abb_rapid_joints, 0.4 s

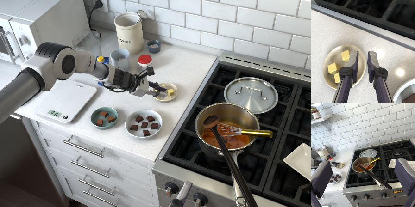R joints 157 -1 128 125 -68 37, 569 -76 1418, 64 76 -7, 74 -64 -22, 96. L joints 96 44 57 98 -32 27, 688 639 990, 80 -2 -59, -22 -94 -27, 15. Torso joints 845. Camera 408 -361 1976, 17 68 -71, 95 -31 -7
T_ROB_R: MoveAbsJ [157.4,-1.0,127.9,125.2,-68.4,36.8], vmax, fine, tool0;
T_ROB_R: g_MoveTo 96.0;
T_ROB_L: MoveAbsJ [95.6,43.6,56.9,98.0,-32.4,27.4], vmax, fine, tool0;
T_ROB_L: g_MoveTo 15.0;
Set_torso [844.7];

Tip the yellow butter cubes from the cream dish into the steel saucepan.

T_ROB_L: MoveAbsJ [85.5,40.4,46.5,99.5,-35.2,33.6], vmax, fine, tool0;
